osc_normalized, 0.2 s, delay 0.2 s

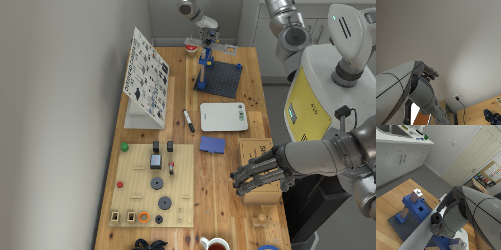R 280 -656 239, 0 1 -100, -99 14 0, 20, tips 14 25 134, 17 76 136, 7 46 78, -11 45 69. L 384 286 659, 49 3 -87, -87 -1 -49, 104, tips 9 10 133, 25 -112 135, 6 -113 135, -11 -113 131. Base. Camera 571 541 1229, -9 -58 -81, -99 16 0

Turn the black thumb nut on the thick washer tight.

[-0.001, -0.003, 0.004, 0.001, 0.000, 0.595, 0.61, 0.000, 0.000, 0.000, 0.000, 0.000, 0.000, 0.000, 0.000, 0.000, 0.000, 0.000, 0.000, 0.000, 0.003, -0.001, 0.000, 0.000, 0.000, -1.00, 0.000, 0.000, 0.000, 0.000, 0.000, 0.000, 0.000, 0.000, 0.000, 0.000, 0.000, 0.000, 0.000, 0.000, 0.000]
